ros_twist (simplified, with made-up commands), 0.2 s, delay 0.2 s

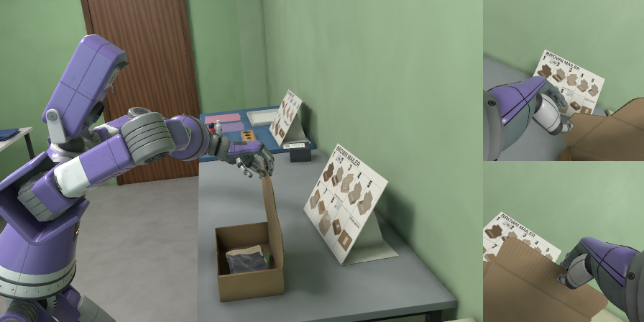R 615 11 330, 48 1 -88, 88 1 48, 0, tips 15 38 124, 22 52 125, 4 53 125, -13 53 122. L 605 254 236, 30 -81 -50, -94 -35 0, 32, tips 15 -24 124, 21 -71 125, 4 -70 125, -13 -71 122. Base. Camera 486 -1176 779, 5 94 -33, 99 -8 -9

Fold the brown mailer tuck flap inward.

right_twist: {linear: {x: -0.022, y: -0.002, z: -0.006}, angular: {x: 0.01, y: -0.26, z: 0.03}}
right_gripper: {position: 0.000}
right_thumb: {thumb_x: 0.000, thumb_y: 0.000, thumb_z: 0.000}
right_index: {index_x: 0.000, index_y: 0.000, index_z: 0.000}
right_middle: {middle_x: 0.000, middle_y: 0.000, middle_z: 0.000}
right_ring: {ring_x: 0.000, ring_y: 0.000, ring_z: 0.000}
left_twist: {linear: {x: 0.000, y: 0.000, z: 0.000}, angular: {x: 0.00, y: 0.00, z: 0.00}}
left_gripper: {position: 0.032}
left_thumb: {thumb_x: 0.000, thumb_y: 0.000, thumb_z: 0.000}
left_index: {index_x: 0.000, index_y: 0.000, index_z: 0.000}
left_middle: {middle_x: 0.000, middle_y: 0.000, middle_z: 0.000}
left_ring: {ring_x: 0.000, ring_y: 0.000, ring_z: 0.000}
cmd_vel: {linear: {x: 0.000, y: 0.000}, angular: {z: 0.00}}
